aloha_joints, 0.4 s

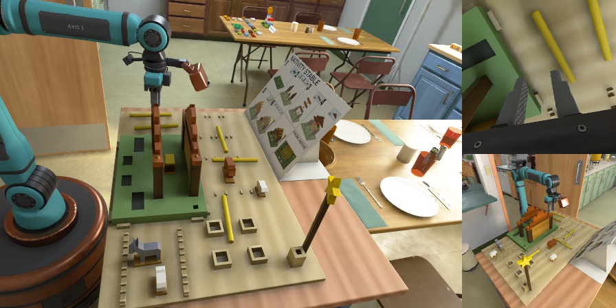R joints -6 -12 103 0 89 2, 525 48 1043, 0 0 -100, -6 100 0, 30. Base. Camera 735 -804 1530, 5 80 -60, 99 4 14
[-0.104, -0.216, 1.801, -0.004, 1.558, 0.041, 0.27, 0.000, 0.000, 0.000]

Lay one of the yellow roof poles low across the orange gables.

[-0.173, -0.220, 1.934, 0.005, 1.428, -0.202, 0.27, 0.000, 0.000, 0.000]
